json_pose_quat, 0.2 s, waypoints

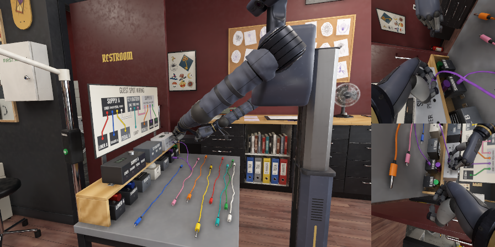R 456 -433 92, 61 -41 -68, 61 79 8, 7, tips 18 31 107, 18 63 108, 7 43 74, -10 40 66, -21 40 59. L 565 -252 125, 61 -11 -79, 1 99 -14, 1, tips 18 -34 107, 19 -56 109, 7 -45 63, -10 -43 56, -22 -42 51. Base. Camera 194 898 435, 25 -96 -16, -97 -25 -3
{"right": {"position": [0.456, -0.433, 0.092], "rotation": [0.390, 0.311, 0.862, -0.096], "gripper": 0.007, "thumb": [0.018, 0.031, 0.107], "index": [0.018, 0.063, 0.108], "middle": [0.007, 0.043, 0.074], "ring": [-0.010, 0.040, 0.066], "little": [-0.021, 0.040, 0.059]}, "left": {"position": [0.565, -0.252, 0.125], "rotation": [0.319, -0.019, 0.945, -0.066], "gripper": 0.001, "thumb": [0.018, -0.034, 0.107], "index": [0.019, -0.056, 0.109], "middle": [0.007, -0.045, 0.063], "ring": [-0.010, -0.043, 0.056], "little": [-0.022, -0.042, 0.051]}, "base": [0.000, 0.000, 0.000]}

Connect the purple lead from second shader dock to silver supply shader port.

{"right": {"position": [0.457, -0.433, 0.092], "rotation": [0.389, 0.311, 0.862, -0.096], "thumb": [0.017, 0.031, 0.106], "index": [0.017, 0.063, 0.108]}, "left": {"position": [0.571, -0.251, 0.124], "rotation": [0.321, -0.022, 0.944, -0.074], "thumb": [0.020, -0.059, 0.089], "index": [0.024, -0.033, 0.090], "middle": [0.007, -0.044, 0.063]}}
